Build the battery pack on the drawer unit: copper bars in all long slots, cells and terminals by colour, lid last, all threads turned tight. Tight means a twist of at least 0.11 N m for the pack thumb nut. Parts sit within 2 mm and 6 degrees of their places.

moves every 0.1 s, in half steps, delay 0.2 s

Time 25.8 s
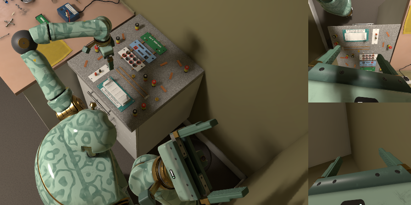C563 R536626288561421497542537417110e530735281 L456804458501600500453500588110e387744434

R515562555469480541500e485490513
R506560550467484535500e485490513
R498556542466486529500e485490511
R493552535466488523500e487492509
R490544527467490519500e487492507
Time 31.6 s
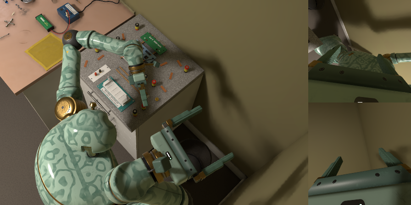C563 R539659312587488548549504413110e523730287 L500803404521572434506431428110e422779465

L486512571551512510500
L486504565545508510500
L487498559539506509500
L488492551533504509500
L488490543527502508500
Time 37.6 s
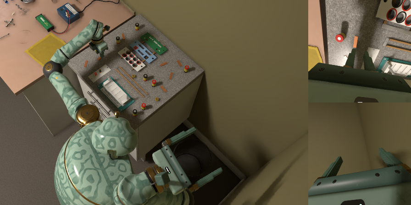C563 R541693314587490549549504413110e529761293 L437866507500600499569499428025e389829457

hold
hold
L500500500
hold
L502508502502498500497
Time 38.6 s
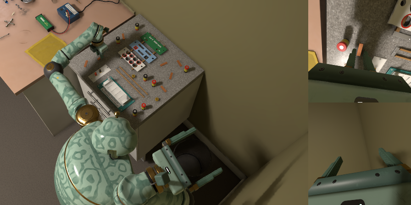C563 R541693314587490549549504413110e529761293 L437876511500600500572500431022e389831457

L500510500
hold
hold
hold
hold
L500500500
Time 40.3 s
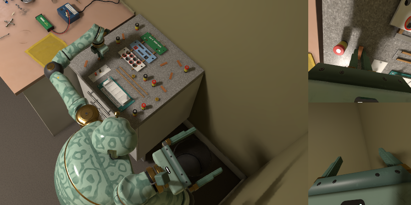C563 R541693314587490549549504413110e529761293 L438877511500600500572500431011e390831457

L561464417e504504504
L567472410498502500500e511502509
L566476408e519500514
L566478408
L568478408
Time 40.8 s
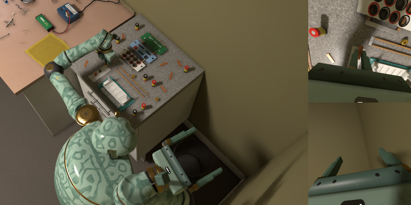C563 R541693314587490549549504413110e529760293 L451867493500600501572501431011e390831457

L568476406
L568476406
L568476408
L566476408
L565478410
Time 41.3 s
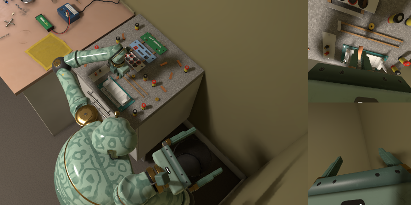C563 R541693314587490549549504413110e529760293 L469861468499600501572501430011e400829464

L556482423e578478525
L543486440498502498500e561480515
L525492464
L511500483
hold
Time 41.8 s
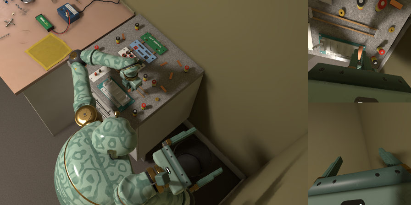C563 R541693314587490549549504413110e529760293 L484856447500600501572501430011e420824471

L500502498
hold
hold
L500498500
B495505498
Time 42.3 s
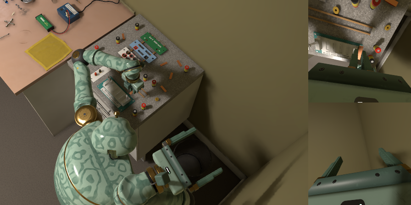C563 R541693314587490549549504413110e529760293 L485857445500600500571500430011e422824472

B487513496
B479521493
R488496501500500498500 B473527491
B471530490
B472528491
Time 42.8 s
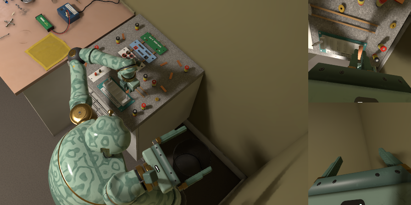C563 R532693315587490547548504412110e522760294 L479856447500600500570500429011e417824474

B476524493
B484516495
B493507497
hold
hold
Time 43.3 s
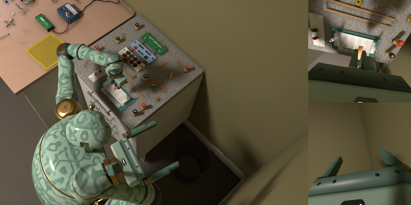C563 R514692318589489545545503411110e504760297 L465856451500600500568500427011e404824480

hold
hold
hold
hold
hold
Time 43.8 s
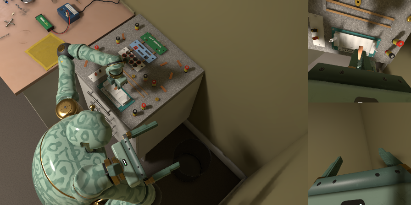C563 R515693317589489545545503411110e503760297 L466856451500600500568500427011e404824480

R498498500
hold
L500500500
L500514500
L498534500
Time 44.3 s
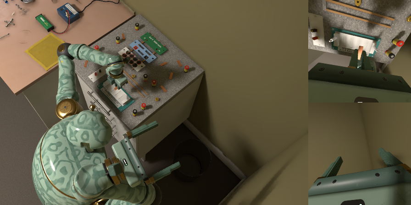C563 R516693317589489545545503411110e503760297 L466857451500600500568500427011e404824480

R498500498 L498570500
L500594500
L500570498
hold
hold
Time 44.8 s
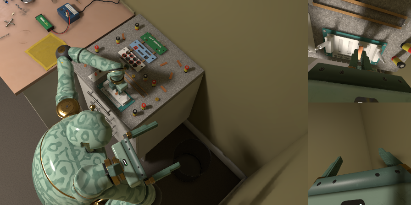C563 R515693317589489545545503411110e503760297 L466873451499600500568501427011e401828480

hold
hold
L500500500
L498500500502500500500
L497500504508500501500
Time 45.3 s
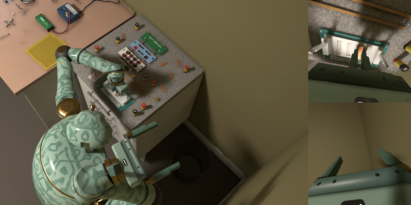C563 R515693317589489545545503411110e503760297 L466874451500600500568500427011e400829480

L495502507512500502500
L496504502514500502500
L500506498512500502500
L500506498
L498504498
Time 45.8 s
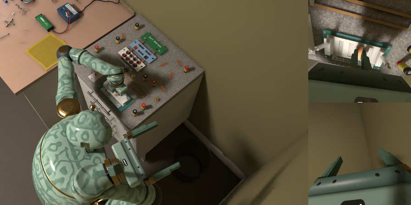C563 R515693317589489545545503411110e503760297 L465875452499600509568508427011e402829480

L498500496
L497502494498500500500
L499502496492500499500
L498504498486500498500
L498504500485500496500
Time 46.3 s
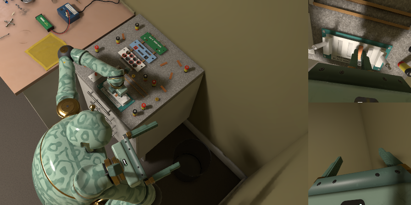C563 R515693317589489545545503411110e503760297 L465876452498599510568508427011e403829480

L498504500490500497500
hold
L498502500498500500500
hold
hold
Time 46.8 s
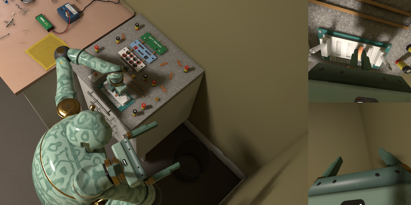C563 R515693317589489545545504411110e503760297 L465876452500600501568500427011e399829480

L500500500
hold
hold
hold
L498500500500500500510
L498500500500500500505
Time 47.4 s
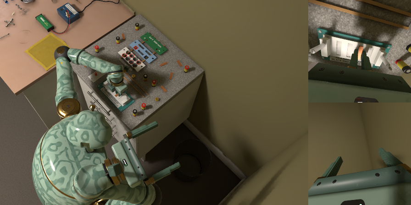C563 R515693317589489545545504411110e503760297 L465876452500600500568500427011e399829480

hold
hold
L500494500
L500480500
L496462502500498500500
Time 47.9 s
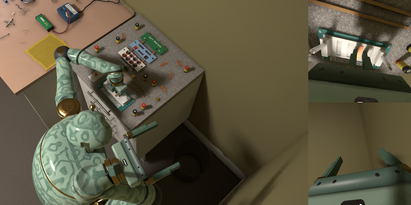C563 R515693317589489545545503411110e503760297 L465876452500600500568500427016e399829480

L487440512500496500500
L475428523500490500508
L455434542500484502500
L439452560500478502500
L429476572500474500500
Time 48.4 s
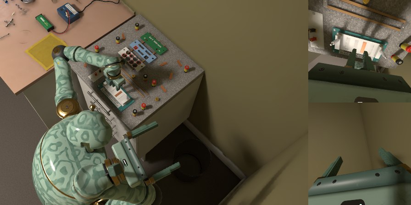C563 R515693317589489545545503411110e503760297 L461862455501600500572500431024e397827479

L421494577500470500500
L419500577500470502500
L419504577500470502500e432510460
L421516577502470502500e438514460
L419526577502470502500
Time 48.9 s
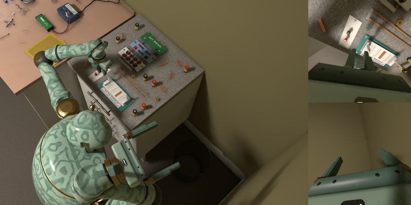C563 R515693317589489545545503411110e503760297 L442858475501600499587499451024e376828471

L419530579502470502500
L425532574500472502500
L437538561500478502500
L451542545502482502500e482516482
L471540526
